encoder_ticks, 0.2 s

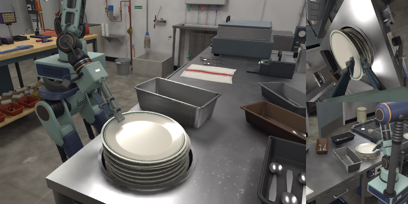R joints 24 31 -30 131 -67 -39 132, 440 -310 86, 64 -13 -76, -74 18 -65, 21. Torso joints 412. Camera 796 -872 445, -34 84 -42, 93 38 1
2315,2401,1711,3537,1286,1601,3555,21,412

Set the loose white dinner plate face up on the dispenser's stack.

2315,2388,1711,3537,1239,1629,3593,21,412
